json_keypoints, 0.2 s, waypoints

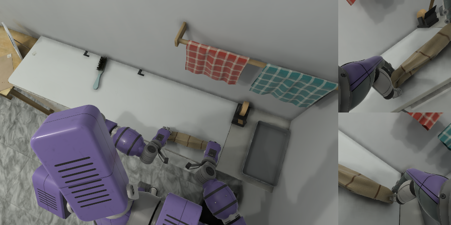R 401 -212 853, 27 0 -96, 96 -1 27, 0, tips 15 39 125, 21 52 126, 4 48 125, -13 47 122. L 373 21 818, 16 0 -99, -99 1 -16, 34, tips 15 -22 124, 21 -72 125, 4 -71 125, -13 -71 121. Base. Camera 144 -190 1965, 30 21 -93, 39 -92 -8
{"right": {"points": [368.6, -211.7, 968.6, 391.5, -211.6, 850.3, 410.7, -211.9, 855.8], "thumb": [14.9, 39.4, 124.8], "index": [21.3, 52.5, 126.3], "middle": [4.1, 47.9, 125.1], "ring": [-13.0, 46.9, 121.8]}, "left": {"points": [353.4, 21.9, 936.3, 345.8, 21.8, 813.5, 399.4, 21.1, 822.2], "thumb": [14.8, -22.1, 124.0], "index": [21.2, -71.7, 125.0], "middle": [4.1, -71.1, 125.3], "ring": [-12.6, -71.5, 121.4]}, "base": [0.0, 0.0, 0.000]}

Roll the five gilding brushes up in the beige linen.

{"right": {"thumb": [17.0, 56.5, 118.3], "index": [19.7, 39.7, 121.3], "middle": [3.9, 43.9, 123.4], "ring": [-13.0, 46.8, 121.8]}, "left": {"points": [353.4, 21.9, 935.3, 345.9, 21.8, 812.5, 399.2, 21.1, 821.1], "thumb": [15.1, -21.6, 123.9], "index": [20.9, -72.1, 124.9], "middle": [3.9, -71.2, 125.1], "ring": [-12.6, -71.4, 121.1]}}
